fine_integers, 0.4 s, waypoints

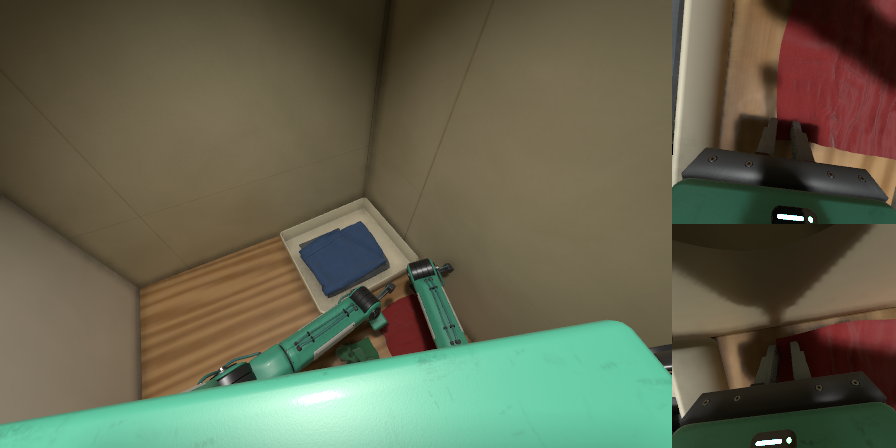R 457 -391 15, 5 -33 -94, -95 -31 5, 20. L 390 -198 15, 6 -33 -94, -95 -32 5, 20. Base. Head -9 52. Camera 129 -12 905, 61 -9 -79, -15 -99 0
45668,-39115,1534,23441,-16803,3468,1994,39022,-19790,1536,23489,-16717,3516,2044,0,0,0,-1506,9019

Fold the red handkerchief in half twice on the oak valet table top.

45378,-39283,1529,23388,-16704,3286,2394,38596,-19907,1550,23365,-16706,3205,5639,-25,-7,-10,-1488,9048
